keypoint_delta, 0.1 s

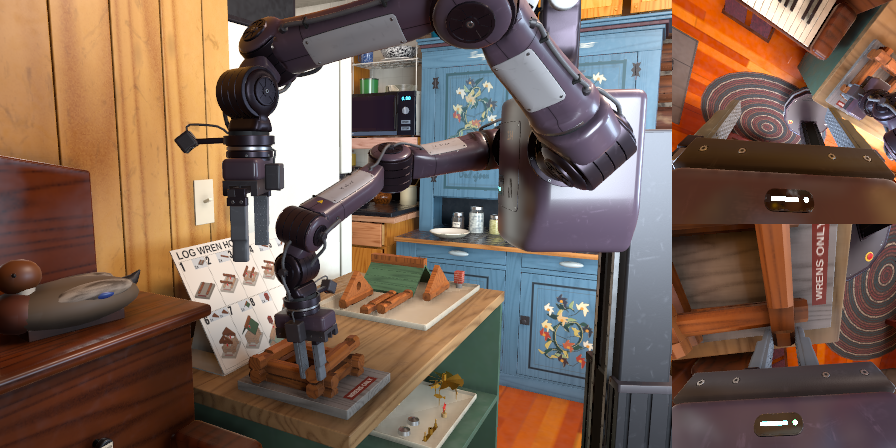R -47 428 978, 13 99 2, 86 -10 -50, 26. L -119 137 749, 0 100 0, 9 0 100, 110. Base. Camera 499, 0 14 99, 100 1 0

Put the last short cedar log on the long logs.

R503501497518498485473504512 L500500500 B500500500
